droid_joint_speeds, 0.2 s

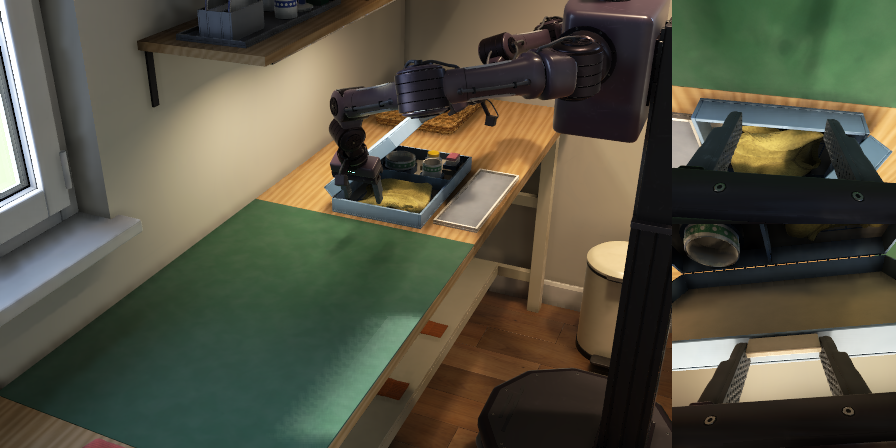R joints 56 47 -73 131 -65 -78 142, 490 -111 227, 84 0 -54, 0 100 0, 60. L joints 88 42 -110 81 -52 20 44, 548 165 105, 1 -41 -91, 100 2 0, 71. Torso joints 786. Base. Camera -210 1775 954, 41 -79 -46, -89 -45 -2

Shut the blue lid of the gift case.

[0.05, 0.04, -0.14, 0.03, 0.08, 0.00, 0.03, 0.48, 0.00, 0.00, 0.00, -0.01, 0.00, 0.00, 0.00, 0.35, 0.000, 0.000, 0.000, 0.00]
